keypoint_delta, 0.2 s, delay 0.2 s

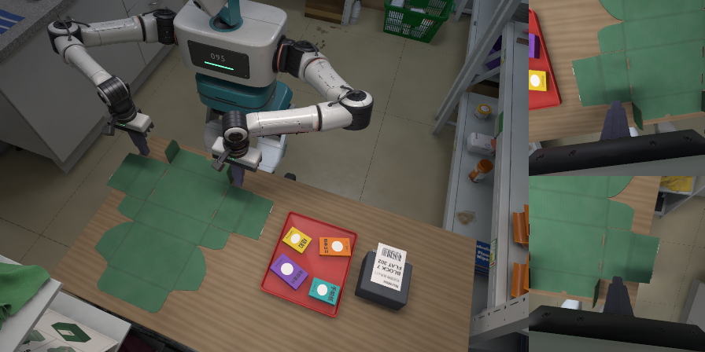R -397 916 694, 3 100 -1, -93 3 37, 0. L -87 915 575, -3 100 2, -93 -4 37, 0. Base. Camera 1004, -1 84 54, 100 1 0

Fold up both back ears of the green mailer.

R439526432493501501493500501 L498526406506502497506500497 B500500500
